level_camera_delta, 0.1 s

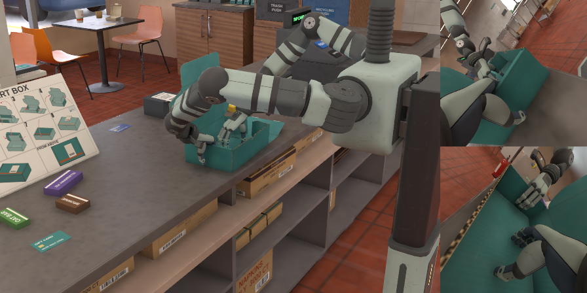R 39 700 1652, 0 100 0, -80 0 -60, 60, tips 12 3 104, 18 76 105, 3 75 105, -10 77 102. L -50 687 1506, 9 99 11, -66 14 -74, 24, tips 13 -21 104, 18 -58 105, 3 -58 105, -10 -58 102. Base. Camera 1654, -1 39 92, 100 2 0

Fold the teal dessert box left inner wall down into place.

R500478504500497500506t500495500i500504500m500505501r500503500 L502460501495494503505t500504500i500497500m500496500r500496500
